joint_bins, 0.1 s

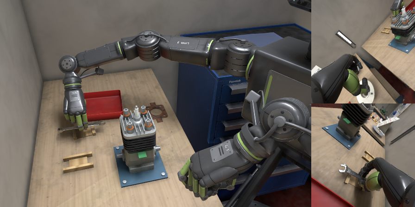R joints 89 63 -110 39 144 -81 -103, 479 -540 46, 3 0 -100, 37 93 1, 9, tips 15 34 124, 23 58 125, 7 59 125, -10 43 56, -22 42 51. L joints 106 37 -85 114 82 -70 44, 446 35 233, 0 1 -100, -79 61 0, 18, tips 17 -23 106, 17 -70 108, 6 -44 74, -10 -40 66, -21 -39 60. Torso joints 353. Base. Camera 748 266 706, -49 -65 -57, -80 60 0

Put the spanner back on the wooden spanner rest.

120 127 142 125 121 126 129 0 128 128 128 128 128 128 128 128 128 128 128 128 128 128 128 129 128 129 127 129 127 127 49 128 128 128 128 128 128 128 128 128 128 128 128 128 128 128 126 128 128 128
